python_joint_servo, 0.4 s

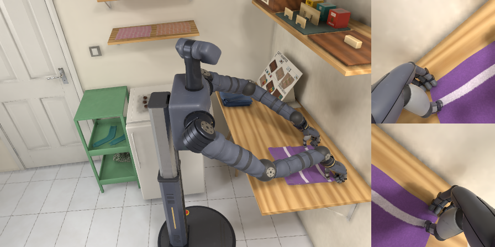R joints 51 1 -41 45 18 -52 22, 715 -54 16, 1 0 -100, 99 16 1, 22, tips 15 30 123, 21 67 125, 4 67 125, -13 63 122, -28 64 109. L joints 63 29 -86 67 37 -50 63, 680 190 17, 1 0 -100, -100 -10 -1, 32, tips 14 -24 125, 21 -70 125, 4 -70 125, -12 -70 122, -27 -73 109. Torso joints 829. Base. Camera 110 -1043 1103, -9 80 -59, 100 6 -7
right.servo_j([0.882, 0.015, -0.720, 0.777, 0.312, -0.902, 0.390])
right.gripper.move(0.022)
right.move_thumb(0.015, 0.030, 0.123)
right.move_index(0.021, 0.067, 0.125)
right.move_middle(0.004, 0.067, 0.125)
right.move_ring(-0.013, 0.063, 0.122)
right.move_little(-0.028, 0.064, 0.109)
left.servo_j([1.105, 0.512, -1.500, 1.174, 0.652, -0.870, 1.093])
left.gripper.move(0.032)
left.move_thumb(0.014, -0.024, 0.125)
left.move_index(0.021, -0.070, 0.125)
left.move_middle(0.004, -0.070, 0.125)
left.move_ring(-0.012, -0.070, 0.122)
left.move_little(-0.027, -0.073, 0.109)
torso.move(0.829)
base.move(0.000, 0.000, 0.000)

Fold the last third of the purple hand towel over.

right.servo_j([0.889, 0.006, -0.719, 0.742, 0.318, -0.886, 0.381])
right.gripper.move(0.000)
right.move_thumb(0.019, 0.063, 0.109)
right.move_index(0.020, 0.046, 0.118)
right.move_middle(0.004, 0.054, 0.121)
right.move_ring(-0.013, 0.060, 0.122)
right.move_little(-0.028, 0.062, 0.109)
left.servo_j([1.098, 0.505, -1.503, 1.158, 0.648, -0.859, 1.094])
left.gripper.move(0.020)
left.move_thumb(0.015, -0.026, 0.125)
left.move_index(0.021, -0.061, 0.126)
left.move_middle(0.004, -0.061, 0.126)
left.move_ring(-0.012, -0.061, 0.122)
left.move_little(-0.027, -0.064, 0.109)
